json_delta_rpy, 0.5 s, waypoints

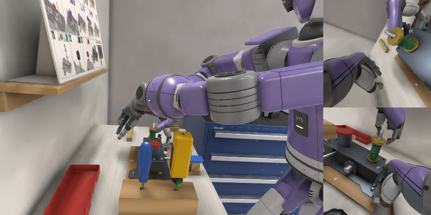R 424 -258 12, -2 25 -97, 100 7 0, 7, tips 17 31 106, 18 63 108, 6 43 74, -10 40 66. L 581 -206 99, 50 1 -87, -3 100 0, 20, tips 15 -29 125, 24 -64 126, 6 -64 125, -10 -40 66. Base. Camera 552 501 403, -16 -95 -26, -99 14 9

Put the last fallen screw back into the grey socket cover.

{"right": {"position": {"x": 0.0, "y": 0.0, "z": -1.0}, "rotation": {"roll": -0.1, "pitch": 0.2, "yaw": 0.0}, "grip": 0.01, "thumb": {"thumb_x": 0.1, "thumb_y": 3.9, "thumb_z": 0.1}, "index": {"index_x": 1.0, "index_y": -5.0, "index_z": 0.0}, "middle": {"middle_x": -0.1, "middle_y": 0.1, "middle_z": 0.3}, "ring": {"ring_x": 0.0, "ring_y": -0.1, "ring_z": -0.5}}, "left": {"position": {"x": 0.2, "y": 0.0, "z": 0.0}, "thumb": {"thumb_x": 0.1, "thumb_y": -0.1, "thumb_z": 0.0}, "index": {"index_x": 0.0, "index_y": 0.1, "index_z": 0.0}, "middle": {"middle_x": 0.0, "middle_y": 0.1, "middle_z": 0.0}, "ring": {"ring_x": 0.0, "ring_y": 0.0, "ring_z": 0.3}}}
